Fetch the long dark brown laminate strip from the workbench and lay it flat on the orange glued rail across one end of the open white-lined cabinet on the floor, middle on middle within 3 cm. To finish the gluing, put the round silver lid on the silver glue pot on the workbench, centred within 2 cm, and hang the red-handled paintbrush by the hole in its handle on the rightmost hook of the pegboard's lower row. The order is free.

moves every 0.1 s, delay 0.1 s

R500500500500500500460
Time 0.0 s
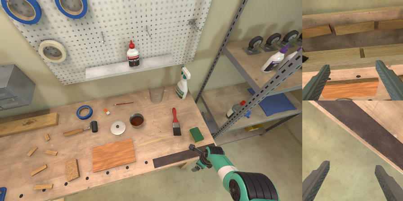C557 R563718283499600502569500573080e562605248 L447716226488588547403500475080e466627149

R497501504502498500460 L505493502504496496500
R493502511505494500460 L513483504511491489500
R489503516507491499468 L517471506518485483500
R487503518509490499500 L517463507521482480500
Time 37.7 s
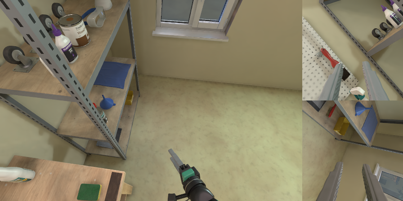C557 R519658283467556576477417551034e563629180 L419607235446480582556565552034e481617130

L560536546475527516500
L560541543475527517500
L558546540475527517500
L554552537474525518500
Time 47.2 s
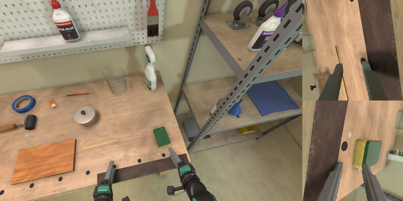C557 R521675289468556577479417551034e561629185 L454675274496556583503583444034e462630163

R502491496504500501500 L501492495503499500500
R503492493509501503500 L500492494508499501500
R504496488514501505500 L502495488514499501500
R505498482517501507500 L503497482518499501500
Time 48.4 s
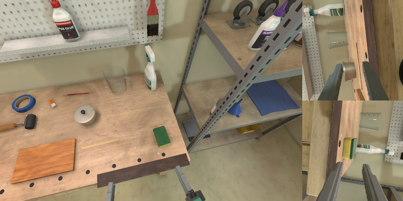C557 R525668270462514591494401513034e568625168 L457669255496515599500599485034e463626143

hold
hold
R500510497502500501500 L502509496503500500500
R501519493505500502500 L503517493506499500500
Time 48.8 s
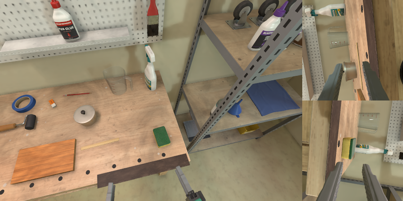C557 R526669270462514591495401513034e569625168 L457669255496514599500599486034e463626143

R501524491506500502500 L502523491507499500500
R502524493507501502500 L500523492507499500500
R502521496507501502500 L499521495507499500500
R501519500506501502500 L500518499507499500500
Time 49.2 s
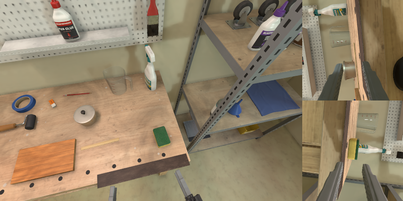C557 R526677268462506592497400505034e567627175 L458677252495506600500600494034e462628150

R500514503505500502500 L499514503506500500500
R498510507504500502500 L499510507504500501500
R498506510 L498507510
R497504514 L497504514501500500500
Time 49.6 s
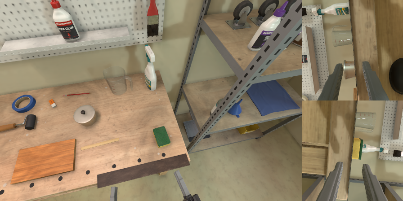C557 R526681269462500593500400500034e562629183 L458680254494500600500600500034e462629160

R497502516 L496502516
R497501516 L496501516
R497500512 L497500512
hold
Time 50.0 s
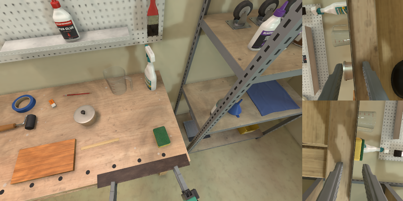C557 R525681274462500593500400500034e560630188 L456681259494500600500600501034e462630165

hold
hold
hold
R500500500500500500466 L500501500500500500466
hold
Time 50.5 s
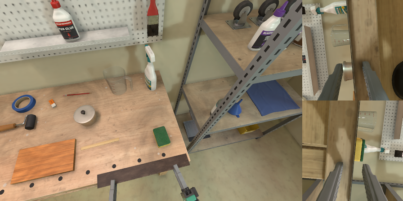C557 R524681275462500593500400500034e560630188 L456681259494500600500600500034e462630166

hold
hold
hold
hold
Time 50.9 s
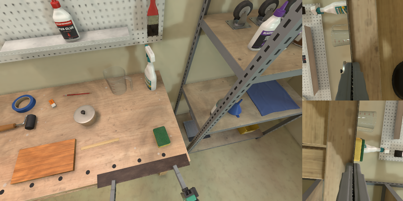C557 R524681275462500593500400500000e560630188 L456681259494499600500600501000e462630166

R500496501 L501495500
R500487502 L500486501
R499475503 L500475503
R499466505 L499467505
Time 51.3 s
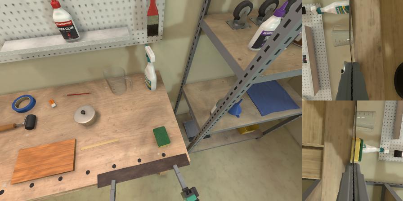C557 R524678275462500593500400500000e561629184 L456677260494500600500600500000e462629161

R498459508 L499460508
R499455509 L498454509
R499460508 L498459507
R499473505 L499473505
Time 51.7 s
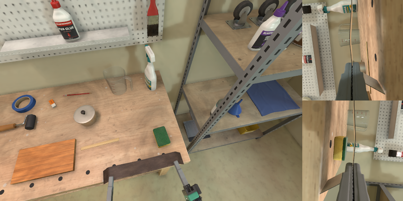C557 R524664278462500593500400500000e565628175 L456664262494500600500600500000e463628152

L499487502
hold
L500499500
hold
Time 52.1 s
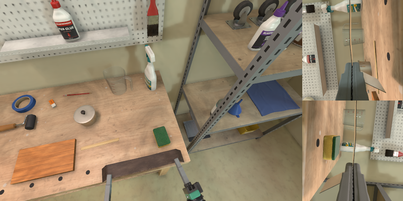C557 R524661278462500593500400500000e565627174 L455661263494500600500600500000e463628150

hold
hold
B497504505
B490510515
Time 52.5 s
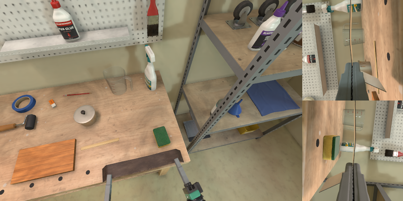C557 R524661278462500593500400500000e565627174 L456661263494500600500600500000e463628150

B483517527
B476523537
R500500499 B469529547
B463534555
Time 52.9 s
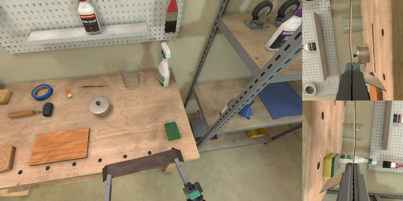C557 R524661279462500593500400500000e565627174 L456661263494500600500600500000e463628150

B458539563
B454542569
B451544573
B450545576
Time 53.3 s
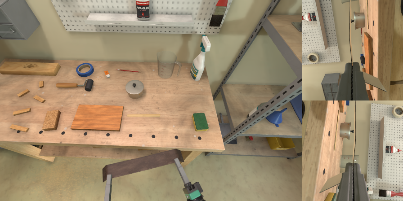C557 R524661278462500593500400500000e565627174 L455661263494500600500600500000e463628150

B449546577
B449546576
B450545574
B453542571
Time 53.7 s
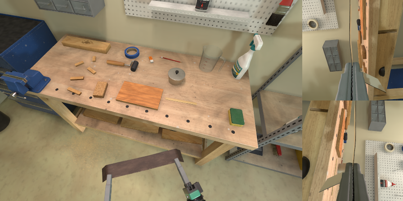C557 R524661278462500593500400500000e565627174 L455661263494500600500600500000e463628150

B457539566
B461535558
B467531550
B473526541
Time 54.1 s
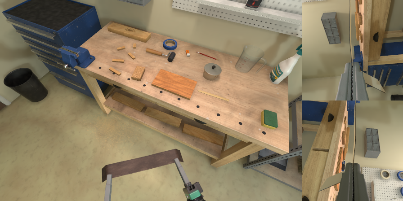C557 R524661278462500593500400500000e565627174 L455661263494500600500600500000e463628150

B480519531
B487513521
B494506510
B499505506
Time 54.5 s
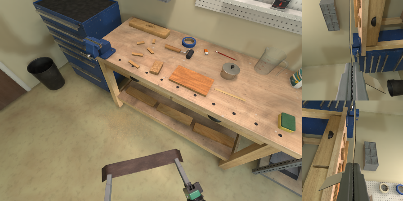C557 R524661278462500593500400500000e565627174 L455661263494500600500600500000e463628150

B501511511
B501521522
B500532532
B499541541
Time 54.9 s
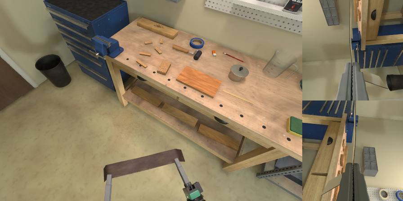C557 R524661278462500593500400500000e565627174 L456661263494500600500600500000e463628150

B498549550
B498555557
B498561562
B497565567
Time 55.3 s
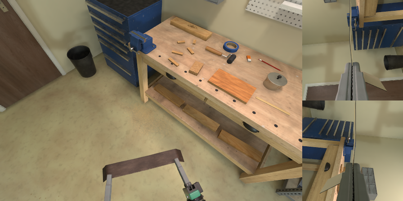C557 R524661278462500593500400500000e565627174 L456661263494500600500600500000e463628150

B496568570
B496569572
B497569571
B497567570
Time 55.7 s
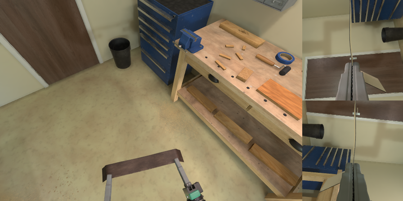C557 R524661278462500593500400500000e565627174 L455661263494500600500600500000e463628150

B497565567
B497561563
B498555557
B499548550
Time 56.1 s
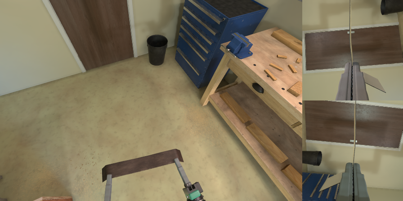C557 R523661278462500593500400500000e565627174 L455661263494500600500600500000e463628150

B499541542
B500532534
B500523524
B500513514
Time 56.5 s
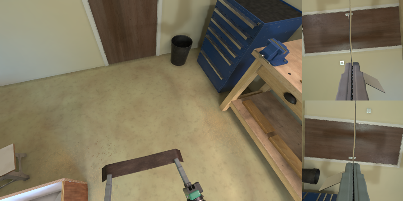C557 R523661278462500593500400500000e565627174 L455661263494500600500600500000e463628150

B501505506
B505505508
B512511518
B519519531
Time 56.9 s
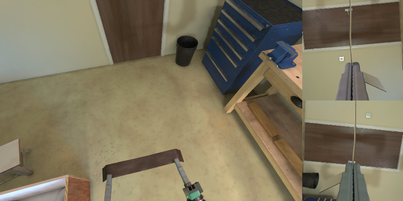C557 R524661278462500593499400500000e565627174 L456661263494500600500600500000e463628150

B526527542
B531533551
B536539559
B540544566
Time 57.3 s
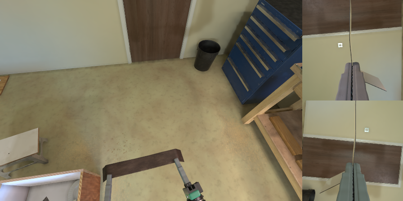C557 R524661278462500593500400500000e565627174 L456661263494500600500600500000e463628150

B543547572
B545549576
B546551578
B546552578
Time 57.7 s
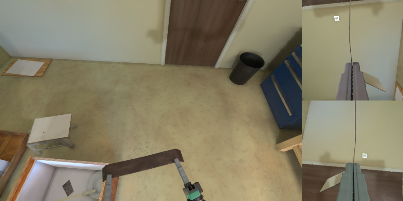C557 R524661278462500593500400500000e565627174 L456661263494500600500600500000e463628150

B546551577
B544549575
B542546571
B538542564
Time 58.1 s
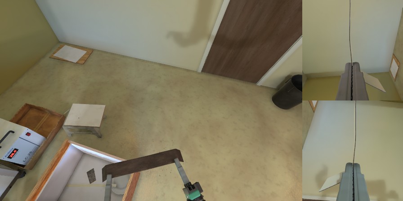C557 R524661278462500593500400500000e565627174 L455661263494500600500600500000e463628150

B534536557
B529530548
B523524538
B517517528
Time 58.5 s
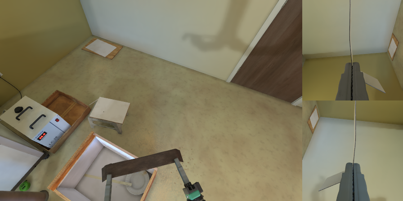C557 R524661278462500593500400500000e565627174 L455661263494500600500600500000e463628150

B510510517
B505504507
B507500507
B515499516
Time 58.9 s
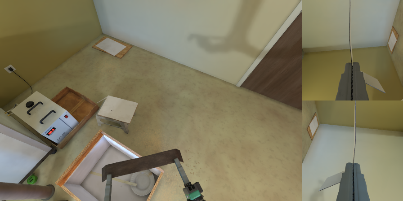C557 R524661278462500593500400500000e565627174 L456661263494500600500600500000e463628151

B526500527
B536501537
B544502547
B551503555
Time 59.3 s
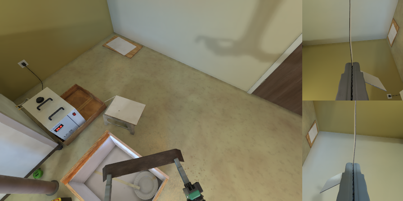C557 R524661278462500593500400500000e565627174 L456661263494500600500600500000e463628150

B558503562
B563504567
B567504571
B569504574
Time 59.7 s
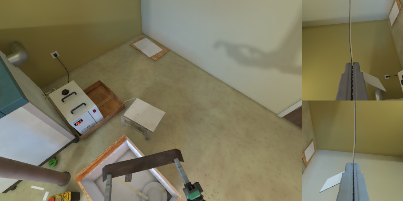C557 R524661278462500593500400500000e565627174 L456661263494500600500600500000e463628150

B569504575
B569504574
B567504572
B564504568
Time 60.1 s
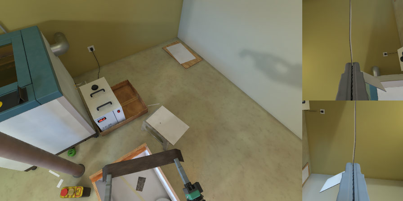C557 R524661278462500593500400500000e565627174 L456661263494500600500600500000e463628150

B559504563
B552503557
B545502550
B537501541
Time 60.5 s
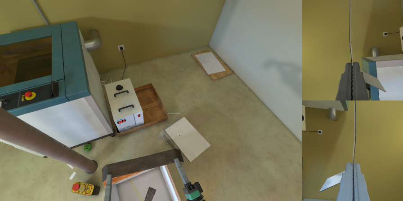C557 R524661278462500593500400500000e565627174 L455661263494500600500600500000e463628150

B529500531
B519500520
B509500510
hold
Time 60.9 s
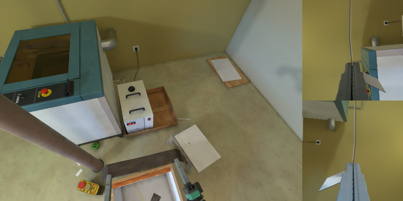C557 R524661278462500593500400500000e565627174 L455661263494500600500600500000e463628150

hold
hold
hold
hold
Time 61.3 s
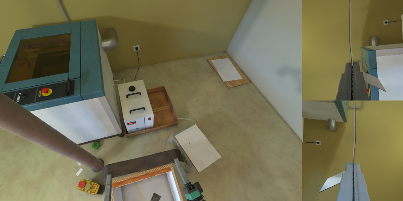C557 R524661278462500593500400500000e565627174 L455661263494500600500600500000e463628150

R500501500 L500501500
R500504500e500504500 L500504500e500504500
R500508500e500508500 L500508500e500508500
R500512500e500513500 L500512500e500513499
R500516500e500517499 L500516500e500517499
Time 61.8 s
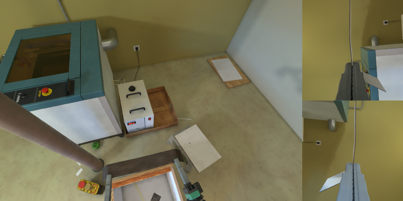C557 R524661278462500593500400500000e565628174 L455661263494500600500600500000e463628150

R500520500e500521500 L500520500e500521499
R500525500e500524500 L500525500e500524500
R500529500e499527501 L500529500e500526502
R500533500e499528503 L500533500e500528503
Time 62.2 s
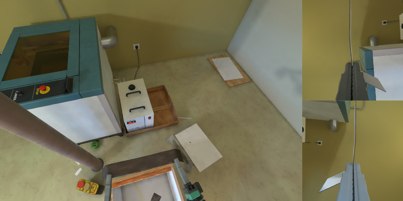C557 R524661278462500593500400500000e565628174 L455661263494500600500600500000e463629151

R500532500e499528502 L500532500e500528503
R500530500e499528502 L500530500e500528502
R500528500e500527500 L500528500e500527500
R500527500e500527500 L500527500e500527500
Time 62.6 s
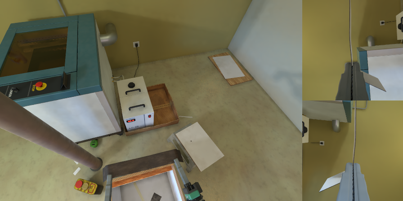C557 R524663278462500593500400500000e565629175 L455663263494500600500600500000e463629151

R500527500e500527500 L500527500e500527500
R500526500e500527499 L500526500e500527499
R500527500e500527500 L500527500e500527500
R500526500e500527499 L500526500e500527499
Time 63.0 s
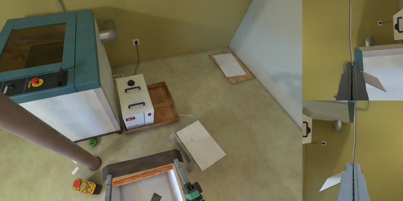C557 R524663278462500593500400500000e565629175 L455663263494500600500600500000e463629151

R500528500e500527500 L500528500e500527500
R500527500e500527500 L500527500e500527500
R500527500e500527500 L500527500e500527500
R500527500e500527500 L500528500e500527500
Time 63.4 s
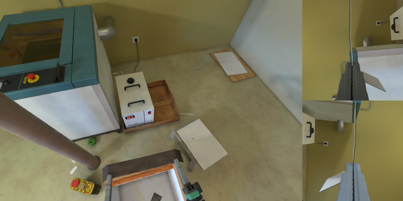C557 R524663278462500593500400500000e565629175 L455663263494500600500600500000e463629151

R500527500e500527500 L500528500e500527500
R500527500e500527500 L500527500e500527500
R500527500e500527500 L500526500e500527499
R500526500e500527499 L500526500e500527499
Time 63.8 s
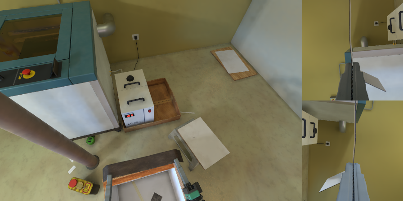C557 R524663278462500593500400500000e565629175 L455663263494500600500600500000e463629151

R500528500e500528500 L500528500e500527500
R500528500e500528500 L500528500e500528500
R500527500e500528499 L500527500e500528499
R500527500e500528500 L500527500e500528499
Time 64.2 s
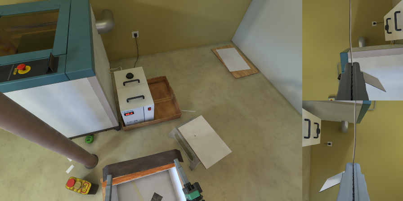C557 R524663278462500593500400500000e565629175 L455663263494500600500600500000e463629151

R500527500e500528499 L500527500e500528499
R500528500e500528500 L500528500e500528500
R500528500e500528500 L500528500e500528500
R500529500e500528500 L500528500e500528500
